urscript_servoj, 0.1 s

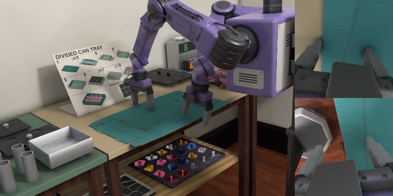R joints 105 -19 68 102 -70 -82 58, 281 149 821, 24 -2 -97, 97 -7 24, 94. L joints 121 -2 14 78 -2 -51 -60, 574 148 815, 1 0 -100, -100 6 -1, 94. Torso joints 705. Base. Camera -491 1124 1335, 69 -65 -32, -71 -70 -9
servoj([1.8311, -0.3255, 1.1887, 1.7745, -1.2191, -1.4268, 1.0103]) # right
rq_move(0) # right
servoj([2.1087, -0.0406, 0.2387, 1.3685, -0.0393, -0.8891, -1.0393]) # left
rq_move(1) # left
set_torso([0.705])
set_base([0.000, 0.000, 0.0000])

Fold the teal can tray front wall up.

servoj([1.8195, -0.3269, 1.1835, 1.7699, -1.2290, -1.4274, 1.0113]) # right
servoj([2.1599, -0.0720, 0.2470, 1.4905, -0.0582, -0.8019, -1.0206]) # left
rq_move(0) # left
set_base([0.000, 0.000, -0.0001])
